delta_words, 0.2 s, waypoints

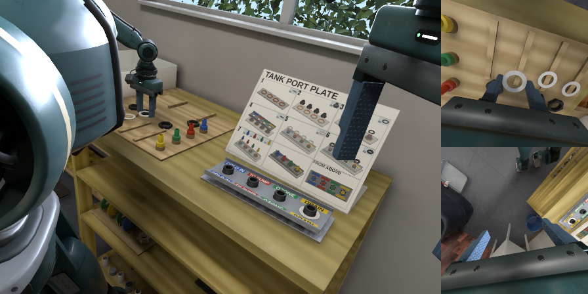R 148 116 193, 0 100 0, -21 0 98, 110. L -207 414 994, 0 100 2, -80 -1 59, 49. Base. Camera 1341, 6 46 88, 99 -13 0

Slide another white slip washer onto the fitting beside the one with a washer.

R right 0 L right 30 up 20 near 30 tipaway 0 close 4 B500500500
